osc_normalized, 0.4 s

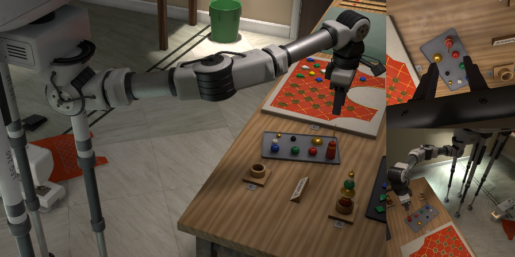R 831 336 179, 1 0 -100, 0 -100 0, 42. Camera 977 -890 907, -35 75 -56, 91 42 0

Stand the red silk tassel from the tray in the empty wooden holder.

[-0.010, 0.021, -0.446, 0.000, 0.000, 0.000, 0.24]
